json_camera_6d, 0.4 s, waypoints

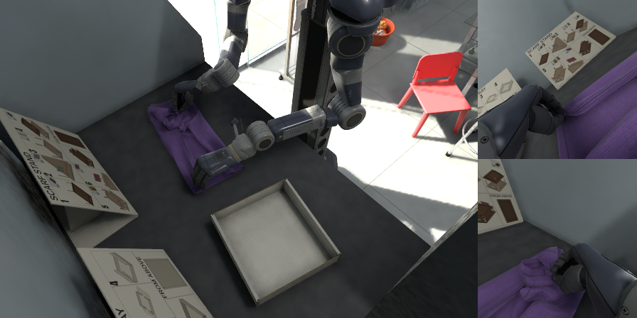R -209 -174 1268, -33 74 58, -81 -54 22, 0, tips 14 43 123, 21 56 126, 3 54 125, -13 55 122, -29 57 110. L -121 63 1126, -41 68 61, 82 -2 57, 0, tips 15 -41 123, 22 -54 126, 5 -55 124, -13 -55 122, -28 -56 110. Base. Camera 1738, -4 -58 -82
{"right": {"position": [-0.209, -0.174, 1.268], "rotation": [-0.475, 0.403, -0.782, -0.814, -0.539, 0.217], "gripper": 0.000, "thumb": [0.014, 0.043, 0.123], "index": [0.021, 0.056, 0.126], "middle": [0.003, 0.054, 0.125], "ring": [-0.013, 0.055, 0.122], "little": [-0.029, 0.057, 0.110]}, "left": {"position": [-0.121, 0.063, 1.126], "rotation": [-0.402, -0.734, 0.548, 0.819, -0.020, 0.574], "gripper": 0.000, "thumb": [0.015, -0.041, 0.123], "index": [0.022, -0.054, 0.126], "middle": [0.005, -0.055, 0.124], "ring": [-0.013, -0.055, 0.122], "little": [-0.028, -0.056, 0.110]}, "base": [0.000, 0.000, 0.000]}

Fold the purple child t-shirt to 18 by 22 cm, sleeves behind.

{"right": {"position": [-0.208, -0.171, 1.268], "rotation": [-0.445, 0.419, -0.791, -0.832, -0.520, 0.193], "gripper": 0.028, "thumb": [0.015, 0.025, 0.124], "index": [0.021, 0.067, 0.126], "middle": [0.004, 0.068, 0.125], "ring": [-0.013, 0.068, 0.122], "little": [-0.028, 0.070, 0.109]}, "left": {"position": [-0.119, 0.062, 1.125], "rotation": [-0.402, -0.732, 0.551, 0.823, -0.025, 0.567], "gripper": 0.026, "thumb": [0.015, -0.026, 0.124], "index": [0.020, -0.067, 0.125], "middle": [0.004, -0.068, 0.124], "ring": [-0.012, -0.067, 0.122], "little": [-0.027, -0.069, 0.110]}, "base": [0.000, 0.000, 0.000]}
